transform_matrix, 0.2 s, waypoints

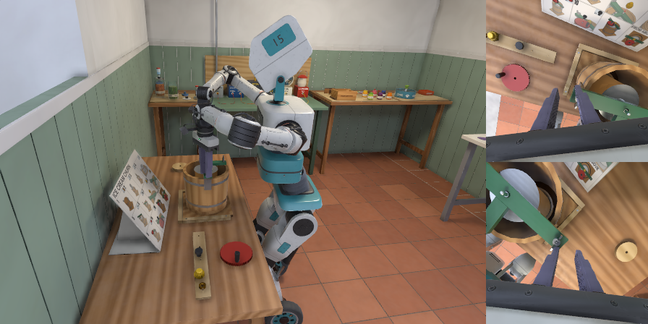R 401 -134 259, 1 0 -100, 67 -74 1, 34. L 378 181 259, -1 0 -100, 54 -84 0, 34. Base. Camera 323 1286 823, -8 -90 -42, -100 7 4
right matrix: 0.741 0.671 0.010 0.401 0.671 -0.741 -0.001 -0.134 0.007 0.007 -1.000 0.259; gripper: 0.034
left matrix: 0.845 0.535 -0.007 0.378 0.535 -0.845 -0.005 0.181 -0.009 0.000 -1.000 0.259; gripper: 0.034
base: 0.000 0.000 0.000

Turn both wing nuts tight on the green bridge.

right matrix: 0.666 0.746 -0.004 0.401 0.746 -0.666 -0.002 -0.109 -0.004 -0.002 -1.000 0.258
left matrix: 0.784 0.621 0.001 0.374 0.621 -0.784 -0.001 0.158 0.000 0.001 -1.000 0.259
base: 0.000 0.000 -0.001
